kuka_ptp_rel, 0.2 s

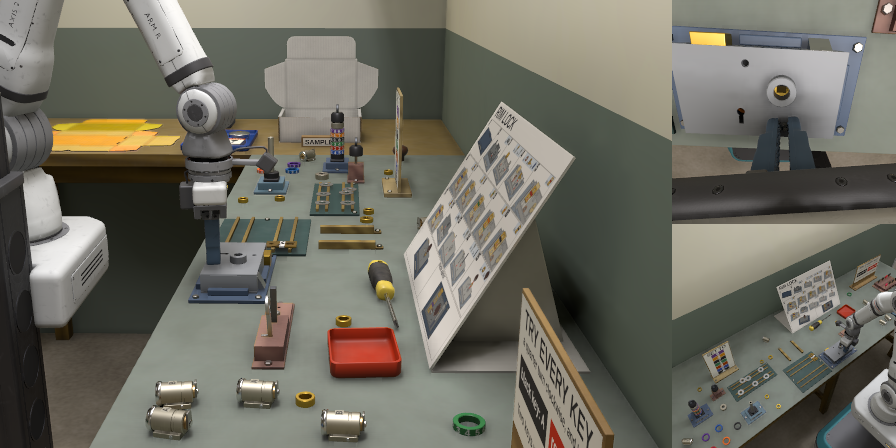R joints 109 17 135 0 28 -24, -56 -340 49, 0 0 -100, -99 -11 0, 8. Torso joints 438. Base. Camera -1219 -508 452, 96 -2 -29, -2 -100 0

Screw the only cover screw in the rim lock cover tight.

PTP_REL {A1 0.17, A2 -0.04, A3 0.08, A4 0.30, A5 -0.06, A6 25.37}
GRIP(0.0)
